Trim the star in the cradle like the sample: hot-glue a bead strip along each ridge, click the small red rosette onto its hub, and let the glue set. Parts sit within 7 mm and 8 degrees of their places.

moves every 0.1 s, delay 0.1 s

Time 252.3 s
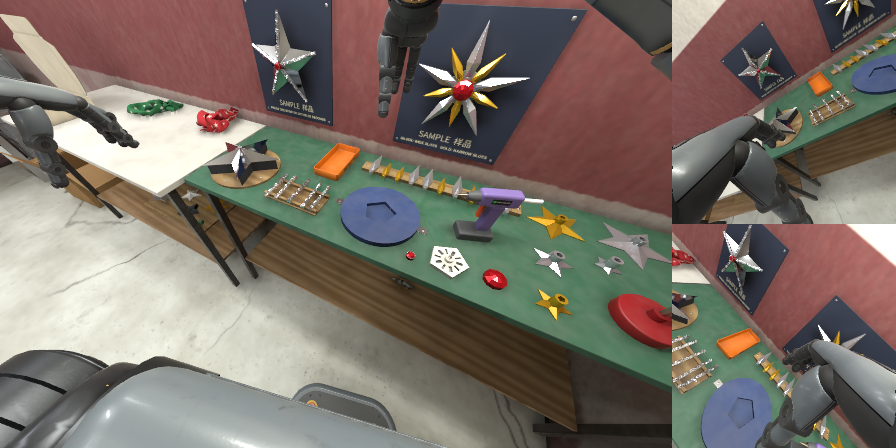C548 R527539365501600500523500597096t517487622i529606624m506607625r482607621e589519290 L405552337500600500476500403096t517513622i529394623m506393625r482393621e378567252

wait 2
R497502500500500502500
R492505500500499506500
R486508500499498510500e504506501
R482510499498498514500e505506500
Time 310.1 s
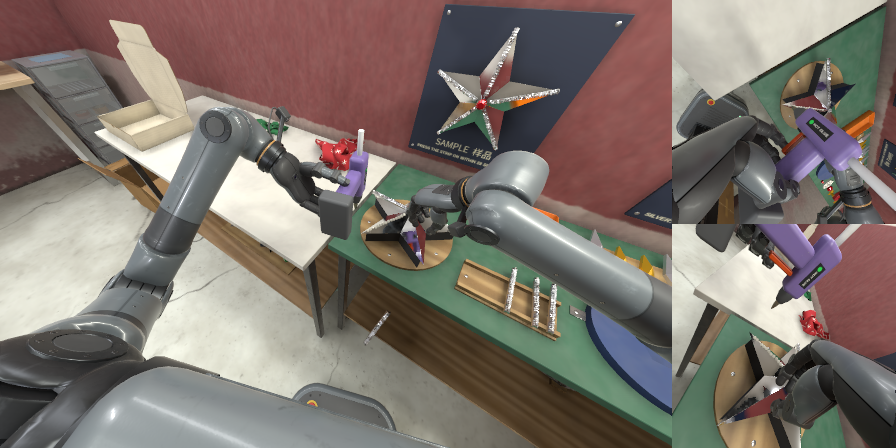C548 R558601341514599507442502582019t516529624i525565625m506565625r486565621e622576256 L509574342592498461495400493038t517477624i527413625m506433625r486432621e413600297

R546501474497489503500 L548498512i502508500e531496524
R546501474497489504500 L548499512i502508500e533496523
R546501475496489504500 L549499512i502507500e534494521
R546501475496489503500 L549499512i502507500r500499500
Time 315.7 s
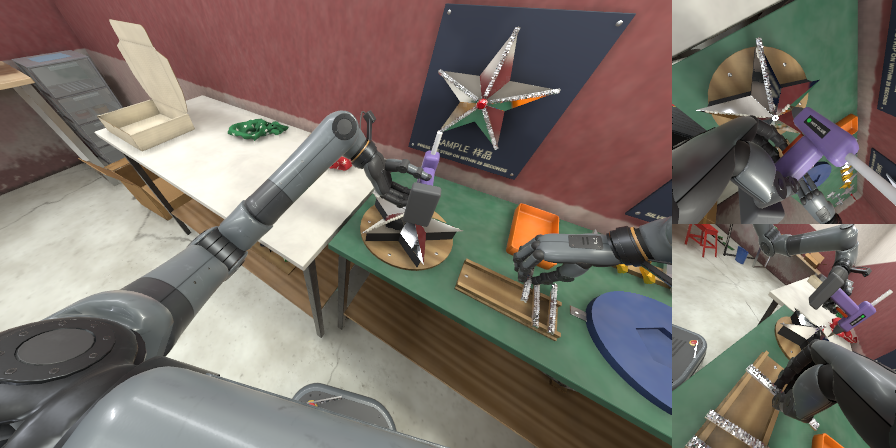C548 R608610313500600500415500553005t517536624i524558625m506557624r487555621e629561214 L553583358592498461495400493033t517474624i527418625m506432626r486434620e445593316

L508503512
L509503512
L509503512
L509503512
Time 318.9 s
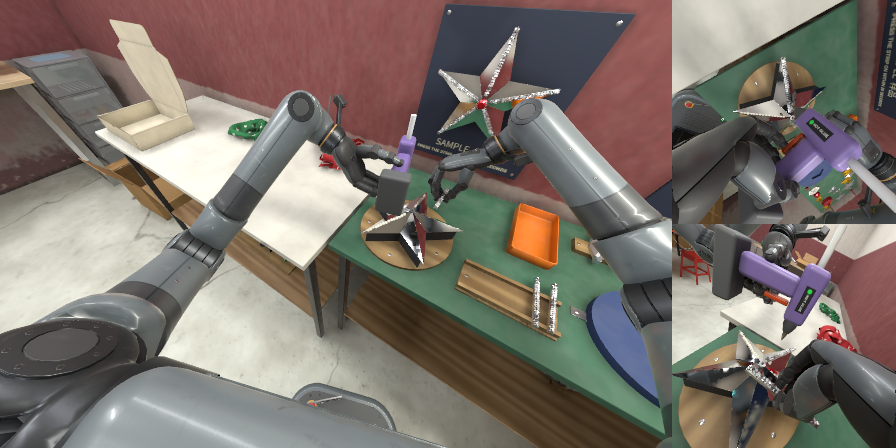C548 R573600369489598482415500552005t517536624i524558625m506557624r487556621e608570281 L535574357592498461495400493038t516478624i527414625m506433625r486433621e434593314

R489522522 Li502507500
R497521510500500501500 Li502507500
R502513502 Lt502485497i502508500
R501505500 L500499499501500500500i502508500
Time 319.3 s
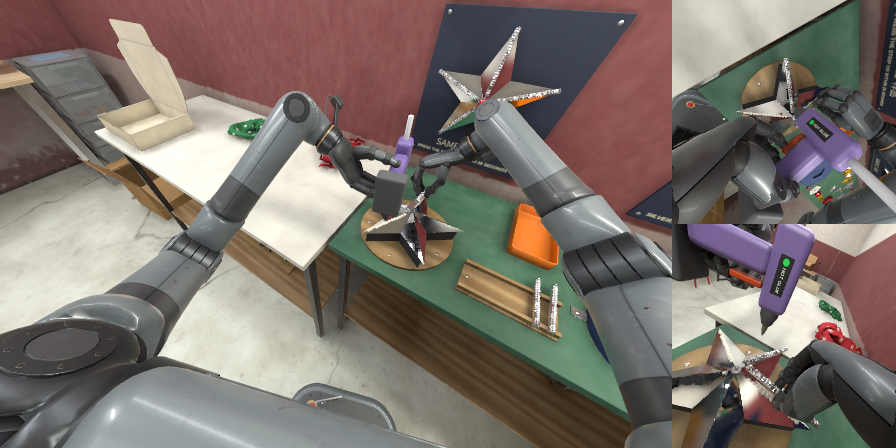C548 R567608379487597480414500552005t517536624i524558625m506557624r487556621e596568291 L534574356592498461495400493038t516478624i527413625m506433625r486433621e434594313

R501501499501501500500 Li501508500
Lt501485497i501507500
L500499499i501507500
R500500500 Li501508500
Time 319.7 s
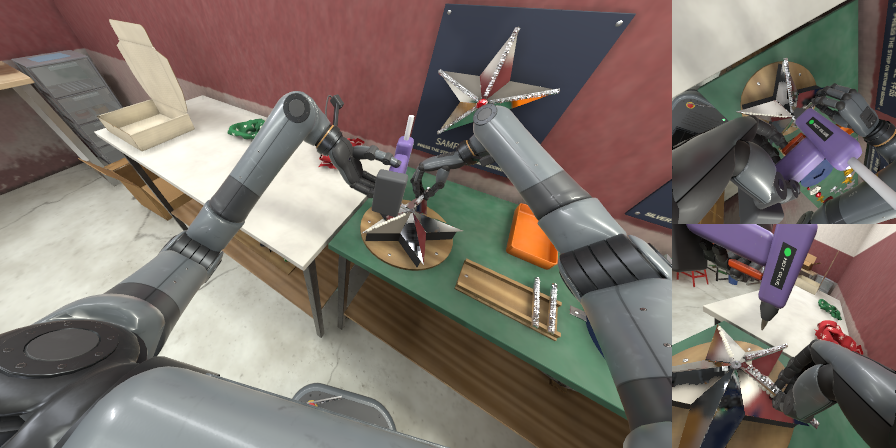C548 R568609379487597481415499552005t517536624i524558625m506557624r487556621e596569291 L534574356592498461495400492038t517478624i527413625m506433625r486434621e433594314

R500504500 Li501508500m500512496
R500508499 Li501508500
R499509498 Li501507500
R499508498 Li502507500
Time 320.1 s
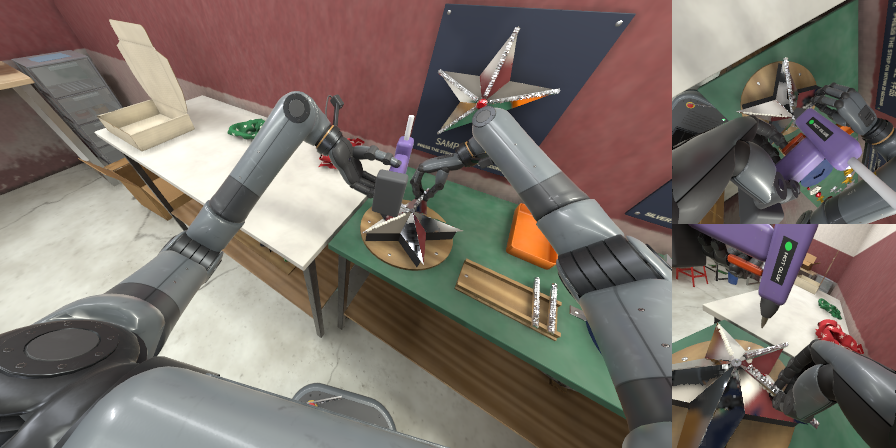C548 R568611379487597481415499552005t517536624i524558625m506557624r487556621e596570291 L534574356592498461495400492038t517478624i527413625m506433626r486434621e433594313

R499506498 Li501508500
R500505498 Li501508500
Li501508500
Rt502514496m500498500 Li501507500
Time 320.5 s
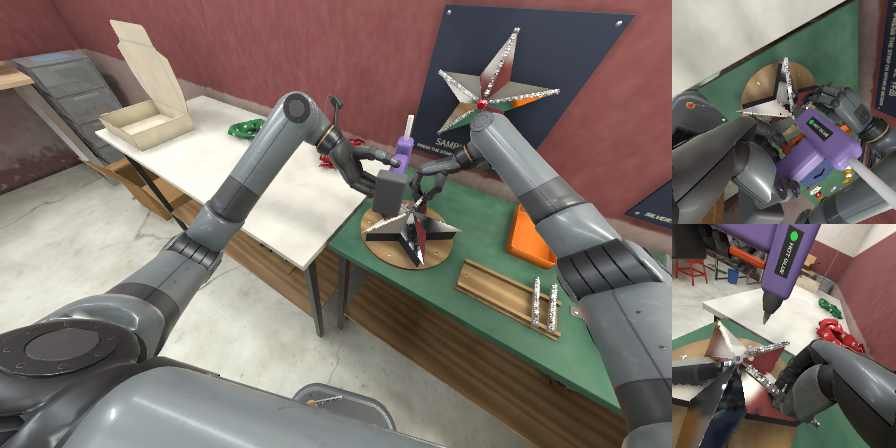C548 R567612379487597482415498552005t517535624i524557625m506557623r487555621e596571290 L534574356592498461495400492038t517478624i527413625m506433626r486434621e433594314

Li501507500
Li501508500
Li501508500
Li501508500
Li501507500
Lt500485497i501507500
Rt502511497i500494498m500499500r500499500 Li501508500
R500503499t501504499i500498499 Li501508500
R501499500t500499500i500501500m500501500r500501500 L501499500i501508500
R502489501t500499500i500501500m500501500r500501500 L504499496500503500500t501485497i501507500
R505478501t500498500i500501500m500502500r500502500 L508499491500506500500i501507500
R513471491501500499500t500498500i500502500m500503500r500503500 L513499485500510500500i501508500
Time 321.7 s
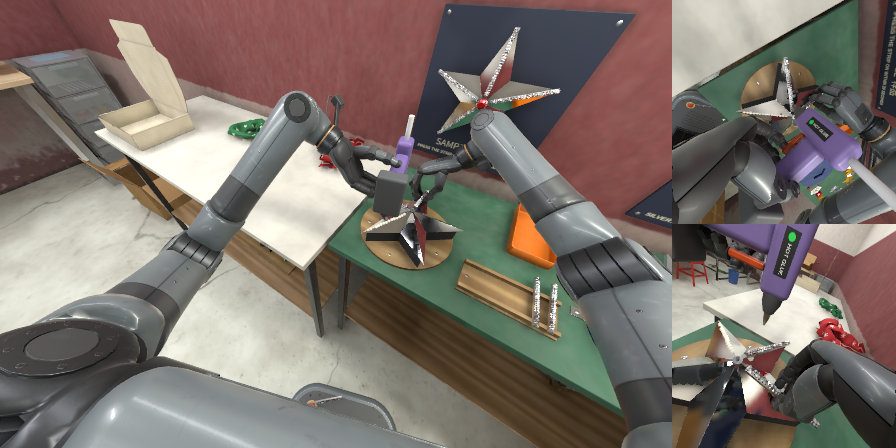C548 R568611379487597481415499552008t517534624i525559625m506558624r487556621e596570290 L534574356591498459495400493038t517478624i527413625m506433626r486434621e434593314

R521473478502500499500t500494499i501506499m500506500r499507500 L517499481500513500500i501508500
R527484466503499499500i501506500r499508500 L518503479500513500500i501508500
R529495458503499498500t500496500i500504500m500503501 L517509481500511500500i501507500
R529500454503499498500t500499500m500501501r500503500e538507454 L511513488500507500500i501507500
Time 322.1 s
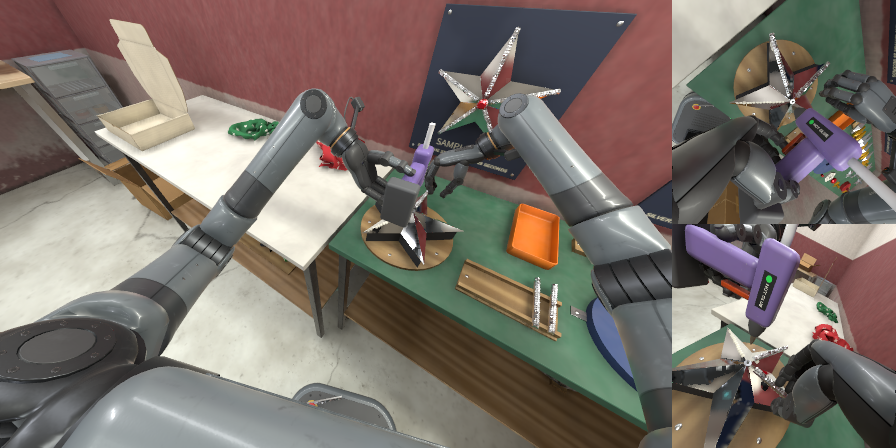C548 R577601369489598484414499552019t517529623i525564625m506564624r486564621e610571278 L541575347582498443494400494038t517478624i527414625m506433626r486434621e441592316

R528501454503499498500m500501501 L504513495500504500500i501508500
R528501454503499498500 L500509498i501508500
R528501454503498498500 L499503499i501508500
R529501454502498498500 Li501508500
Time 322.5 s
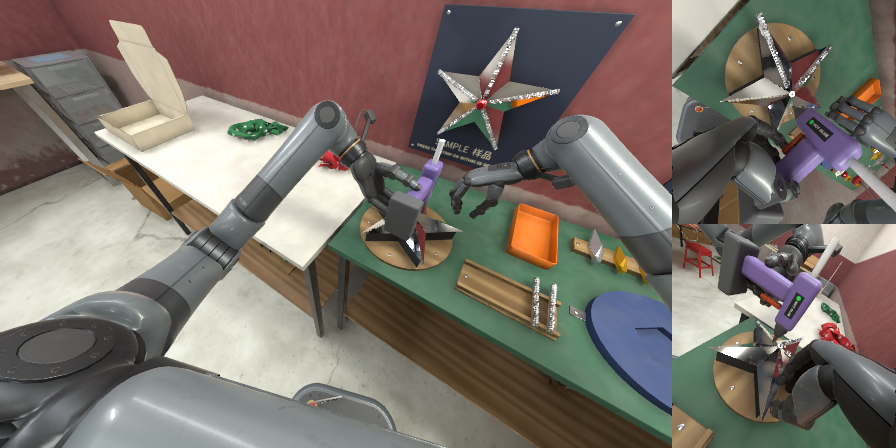C548 R588602352493599489414499551020t517528623i525565625m506565625r486565621e621572262 L543580345579498438494400495038t517478624i527413625m506433626r486434621e442594316

R530501455502499499500 Li501508500
R529500455503499499500 Li501508500
R529500454503499498500 Li501508500
R530501454503499498500 Li501508500
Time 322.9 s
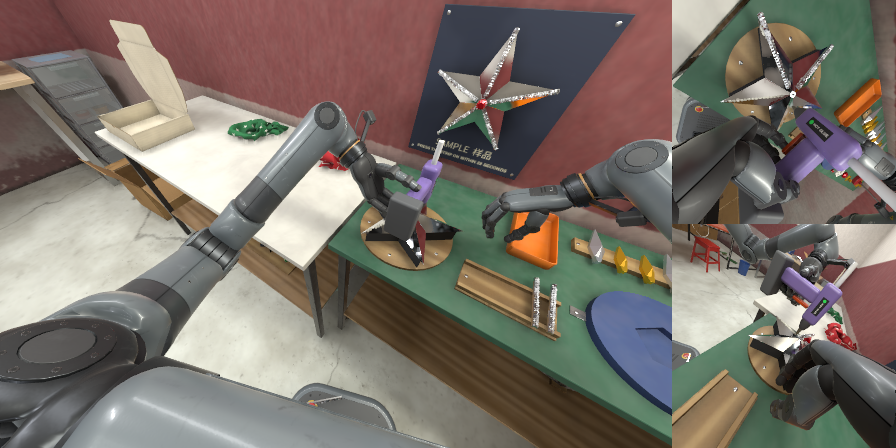C548 R600602333496600493413499549020t517528623i525565625m506565625r486565621e628569240 L543580345579498439494400495038t517478624i527414625m506433626r486434621e442594315

R530502455502499498500e504474450 Li501508500
R529505456502499498500e500475452 Li501508500
R526511459502499498500e496487458 Li501508500e498498500
R519526470502499499500e495501471 Li501508500
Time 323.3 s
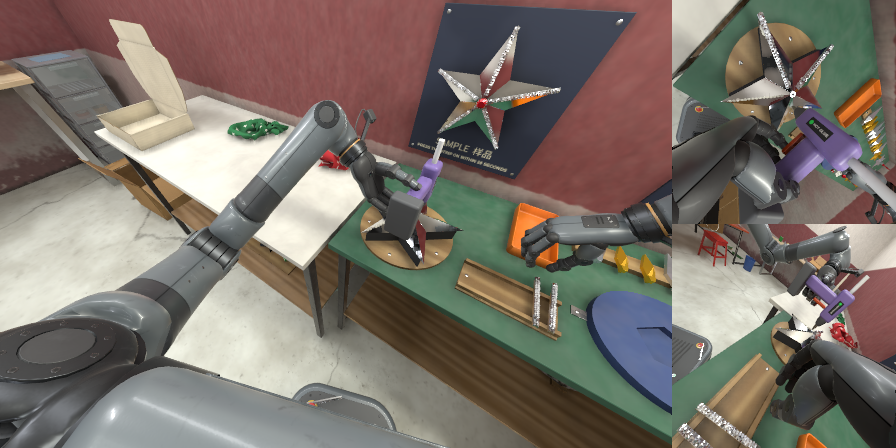C548 R612602314499600498412500548020t517528623i525565625m506565625r486565621e630559219 L543579345579498439494400495038t517478624i527414625m506433626r486434621e442593316

R512538482 Li501508500
R506536493 Li501508500
R502525499 Li501508500
R500513499 Li501508500
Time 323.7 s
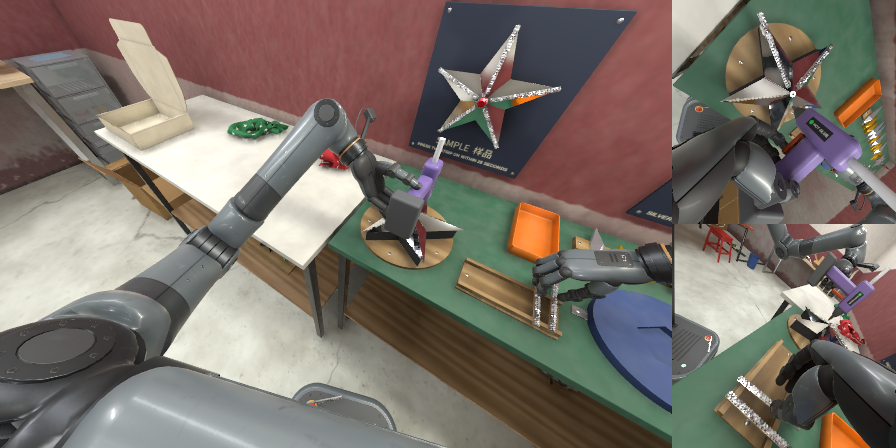C548 R618615305500600500412500547020t517528623i525565625m506565625r486565621e628561210 L543579345579499439494400495038t517478624i527414625m506433626r486434621e441593316

R499504499 Li501508500
Li501508500
Li501508500
Li501508500
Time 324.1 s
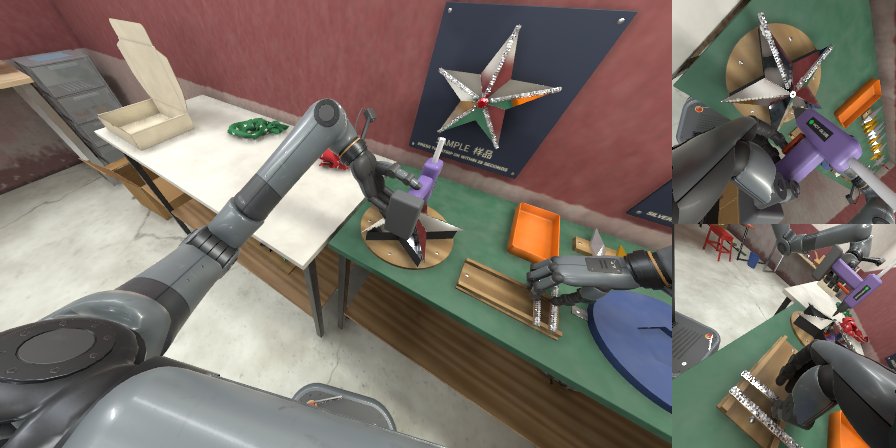C548 R618618305500600499412500547020t517528623i525565625m506565625r486565621e628563211 L543579345579499439494400494038t517478624i527414625m506433626r486434621e441593316

R500502500 Li501508500
R499504500500501500500 Li501508500
R499505501501502500500 Li501508500
R499506501 Li501508500
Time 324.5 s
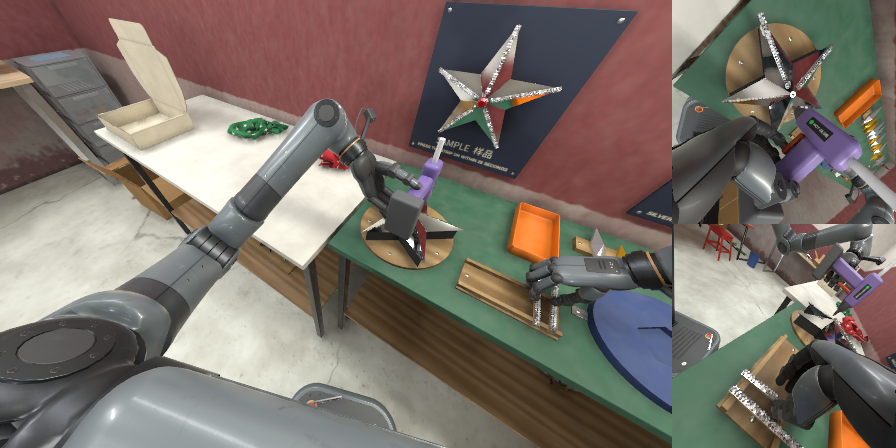C548 R618619306500600499412500547020t517528623i525565625m506565625r486565621e628563210 L543579345579498439494400495038t517478624i527414625m506433626r486434621e441593316

R500506500 Li501508500
R500505500 Li501508500
R500505500 Li501508500
R500505500 Li501508500
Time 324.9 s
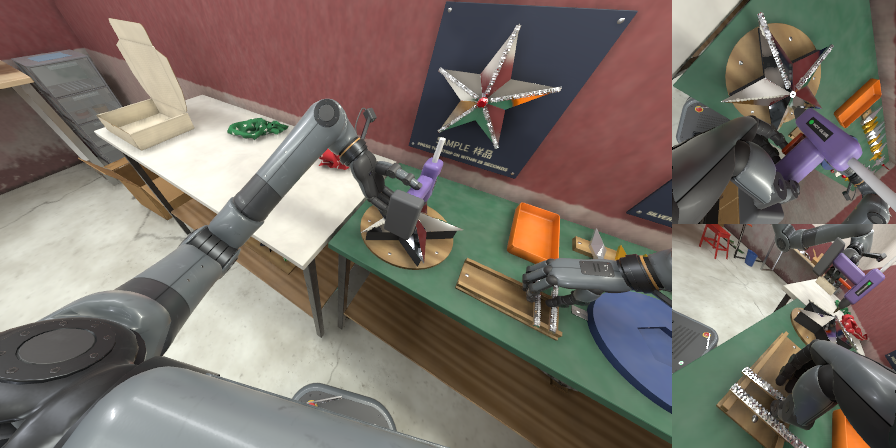C548 R618622306500600500412500548020t517528623i525565625m506565625r486565621e628564210 L543579345579499439494400495038t517478624i527414625m506433626r486434621e441593316

R500506499 Li501508500
R500504499 Lt502485497i501508500
Li501508500
Li501508500
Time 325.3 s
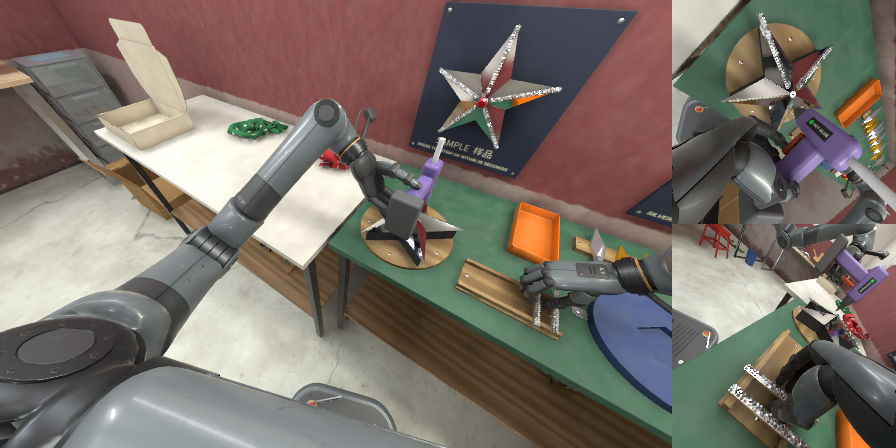C548 R618624306500600501412500548020t517528623i525565625m506565625r486565621e628565210 L543579345579498439494400495038t517478624i527414625m506433626r486434621e441593316

Li501508500
Lt501485497i501508500
Rt500505500i500495500m500495500r500495500 Li501508500
L500500500i501508500
Ri499495500m500495500r500495500 Li501508500
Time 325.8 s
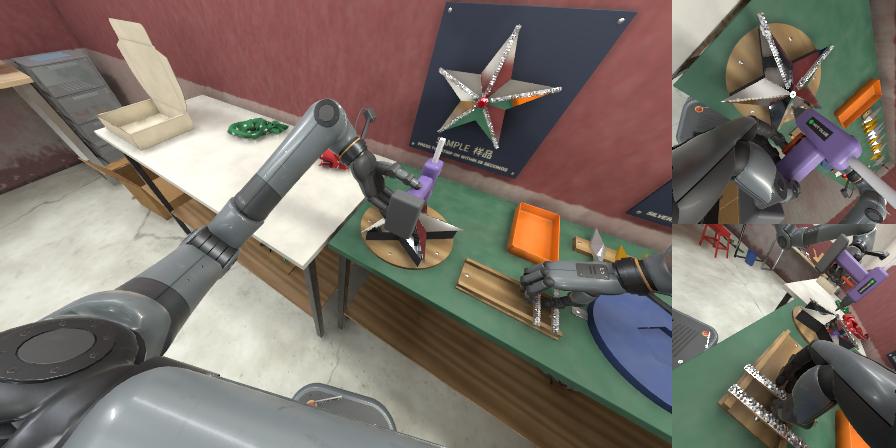C548 R618624306500600501412500548016t517530624i525563625m506563625r486564621e628565210 L543579345579498439494400495038t517478624i527414625m506434626r486434621e441593316

Rt500504500i499494500m500495500r500495500 L501501501i501508500
Rt500504500i499495500m500495500r500495500 L501501501500500499500i501508500
Rt500504500i499494500m500495500r500495500 Lt500485497i501508500
R500497499t500501499i500498499m500499499r501494500 L500500500i501508500
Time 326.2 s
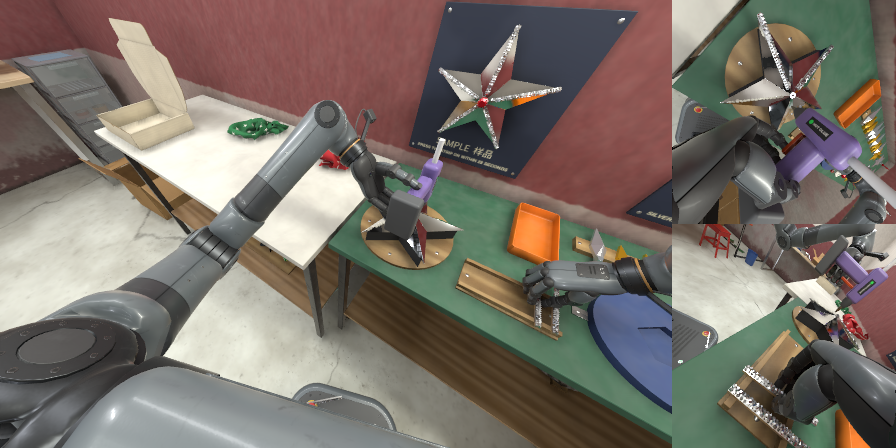C548 R618624306500600501412500548007t517534624i524557625m506557625r487557621e628565210 L543580345579498439493400495038t517478624i527414625m506434626r486434621e442593316

R500489499t501507498i500495498m500498499r500494500 L500500500i501508500
R500478500t502514495i499493497m500498498 L500501500i501508500
R500471500t502517494i499491496m500497498r500497499 Li501508500
R499471500r500497499e501488499 Li501508500
